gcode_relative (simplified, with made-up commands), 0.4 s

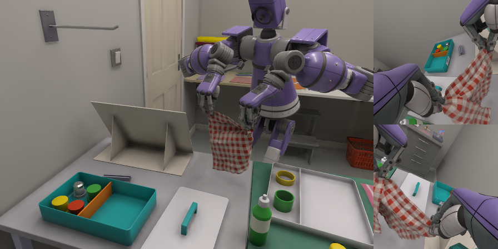R 532 74 1072, -2 3 -100, 98 19 -2, 0, tips 15 42 125, 24 50 126, 3 45 124, -10 43 55. L 543 247 1078, 0 0 -100, -93 37 0, 0, tips 13 -39 125, 25 -47 125, 6 -52 126, -11 -43 55. Base. Camera 1186 630 1388, -64 -66 -40, -73 69 2

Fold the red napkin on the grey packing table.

T1 G91 G1 X2.4 Y-3.5 Z0.8 A-1.6 B-1.2 C-0.5 S0.0
T2 G91 G1 X3.6 Y0.3 Z-3.3 A-0.5 B-0.1 C1.4 S0.0
